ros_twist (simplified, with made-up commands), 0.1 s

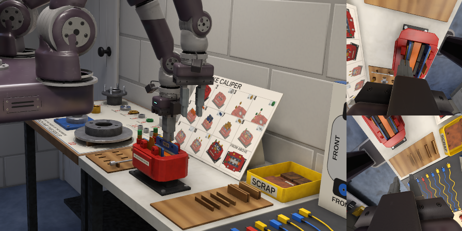R 393 -193 256, 1 0 -100, 94 -34 1, 28. L 442 -11 132, 0 0 -100, -100 0 0, 1. Base. Camera -314 -1185 557, 53 81 -25, 84 -54 4

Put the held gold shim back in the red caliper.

right_twist: {linear: {x: 0.000, y: 0.000, z: 0.000}, angular: {x: 0.00, y: 0.00, z: 0.00}}
right_gripper: {position: 0.028}
left_twist: {linear: {x: -0.001, y: -0.004, z: -0.004}, angular: {x: 0.01, y: 0.02, z: 0.00}}
left_gripper: {position: 0.028}
cmd_vel: {linear: {x: 0.000, y: 0.000}, angular: {z: 0.00}}
